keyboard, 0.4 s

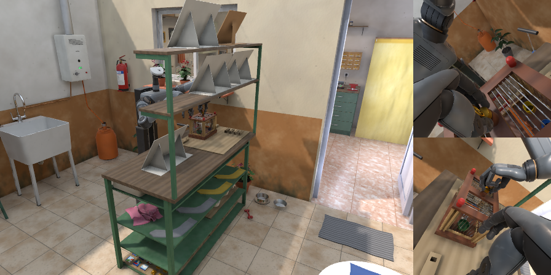R -170 683 2301, -1 100 0, 69 1 73, 70, tips 16 3 124, 28 90 125, 6 90 125, -13 40 66. L -33 712 2514, 0 100 -1, 82 0 -57, 15, tips 17 -29 123, 25 -60 125, 6 -61 124, -14 -42 56. Base. Camera 1857, 0 36 93, 100 0 0

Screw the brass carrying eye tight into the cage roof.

L> d1 s2 e45 x15
